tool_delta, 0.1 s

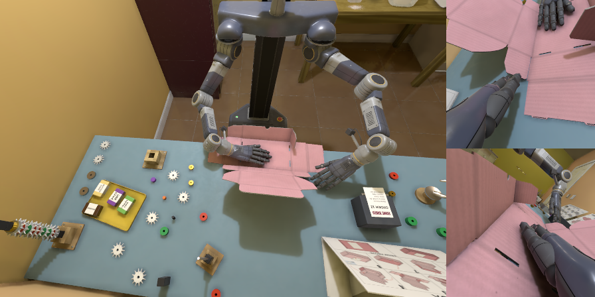R 88 928 458, 36 93 -6, 92 -36 -11, 29, tips 56 104 75, 27 143 97, 4 153 102, -18 144 98, -40 125 83. L 435 870 353, 3 99 12, 88 -9 46, 29, tips 55 -104 74, 27 -144 97, 5 -153 102, -18 -145 97, -40 -122 85. Base. Camera 1641, -5 87 49, 100 6 0

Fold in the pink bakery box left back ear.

R501496506505501500485t500500500i499497504m501492509r500502495l500500499 L511481507504500500499t500500500i500500500m500500500r500501500 B500500500
